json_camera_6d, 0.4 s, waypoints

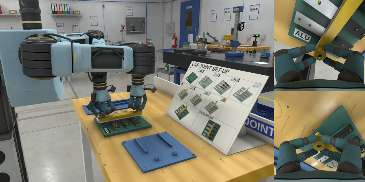R 7 95 1022, 2 96 28, -34 26 -90, 4, tips 19 -10 109, 19 11 109, -19 10 109, -19 -11 109. L -155 118 957, 2 96 27, 79 15 -59, 16, tips 19 16 109, 19 -16 109, -19 -16 109, -19 16 109. Base. Camera 425, -2 -96 -28
{"right": {"position": [0.007, 0.095, 1.022], "rotation": [0.939, 0.081, -0.335, -0.344, 0.265, -0.901], "gripper": 0.004, "thumb": [0.019, -0.010, 0.109], "index": [0.019, 0.011, 0.109], "middle": [-0.019, 0.010, 0.109], "ring": [-0.019, -0.011, 0.109]}, "left": {"position": [-0.155, 0.118, 0.957], "rotation": [0.607, -0.229, 0.761, 0.794, 0.150, -0.589], "gripper": 0.016, "thumb": [0.019, 0.016, 0.109], "index": [0.019, -0.016, 0.109], "middle": [-0.019, -0.016, 0.109], "ring": [-0.019, 0.016, 0.109]}, "base": [0.000, 0.000, 0.000]}

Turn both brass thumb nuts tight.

{"right": {"position": [0.007, 0.096, 1.022], "rotation": [0.244, 0.262, -0.934, -0.969, 0.085, -0.230], "gripper": 0.000, "thumb": [0.019, -0.006, 0.106], "index": [0.019, 0.005, 0.104], "middle": [-0.019, 0.005, 0.105], "ring": [-0.019, -0.004, 0.105]}, "left": {"position": [-0.155, 0.117, 0.957], "rotation": [-0.387, -0.248, 0.888, 0.922, -0.124, 0.367], "gripper": 0.014, "thumb": [0.019, 0.014, 0.109], "index": [0.019, -0.013, 0.109], "middle": [-0.019, -0.013, 0.109], "ring": [-0.019, 0.014, 0.109]}, "base": [0.000, 0.000, 0.000]}
